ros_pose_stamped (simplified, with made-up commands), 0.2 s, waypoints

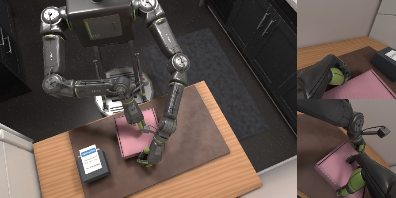R 509 84 85, -5 -2 -100, 96 29 -5, 91, tips 15 -6 124, 24 99 125, 6 101 124, -10 41 65, -22 40 58. L 695 63 46, -3 -65 -76, -100 4 0, 0, tips 15 -42 124, 24 -51 126, 6 -50 125, -10 -41 61, -22 -40 55. Camera 882 89 1139, -41 6 -91, 18 98 -2
right_pose: {position: {x: 0.5086, y: 0.0843, z: 0.0853}, orientation: {x: -0.596, y: -0.803, z: 0.021, w: 0.015}}
right_gripper: {position: 0.0909}
right_thumb: {thumb_x: 0.0149, thumb_y: -0.0057, thumb_z: 0.1241}
right_index: {index_x: 0.0236, index_y: 0.0991, index_z: 0.1254}
right_middle: {middle_x: 0.0057, middle_y: 0.1013, middle_z: 0.1245}
right_ring: {ring_x: -0.0099, ring_y: 0.0408, ring_z: 0.0654}
right_little: {little_x: -0.0215, little_y: 0.0403, little_z: 0.0584}
left_pose: {position: {x: 0.6951, y: 0.0628, z: 0.0456}, orientation: {x: 0.649, y: -0.677, z: 0.240, w: 0.253}}
left_gripper: {position: 0.0000}
left_thumb: {thumb_x: 0.0151, thumb_y: -0.0419, thumb_z: 0.1242}
left_index: {index_x: 0.0236, index_y: -0.0507, index_z: 0.1256}
left_middle: {middle_x: 0.0063, middle_y: -0.0504, middle_z: 0.1252}
left_ring: {ring_x: -0.0097, ring_y: -0.0415, ring_z: 0.0611}
left_little: {little_x: -0.0215, little_y: -0.0398, little_z: 0.0552}

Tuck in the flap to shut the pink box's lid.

right_pose: {position: {x: 0.5077, y: 0.0843, z: 0.0818}, orientation: {x: -0.595, y: -0.803, z: 0.025, w: 0.018}}
right_gripper: {position: 0.0815}
right_thumb: {thumb_x: 0.0149, thumb_y: 0.0013, thumb_z: 0.1241}
right_index: {index_x: 0.0236, index_y: 0.0931, index_z: 0.1254}
right_middle: {middle_x: 0.0068, middle_y: 0.0941, middle_z: 0.1258}
right_ring: {ring_x: -0.0099, ring_y: 0.0398, ring_z: 0.0657}
right_little: {little_x: -0.0216, little_y: 0.0393, little_z: 0.0594}
left_pose: {position: {x: 0.6957, y: 0.0632, z: 0.0461}, orientation: {x: 0.649, y: -0.676, z: 0.240, w: 0.253}}
left_thumb: {thumb_x: 0.0152, thumb_y: -0.0450, thumb_z: 0.1233}
left_index: {index_x: 0.0233, index_y: -0.0479, index_z: 0.1249}
left_middle: {middle_x: 0.0062, middle_y: -0.0485, middle_z: 0.1243}
left_ring: {ring_x: -0.0098, ring_y: -0.0413, ring_z: 0.0615}
left_little: {little_x: -0.0213, little_y: -0.0398, little_z: 0.0550}
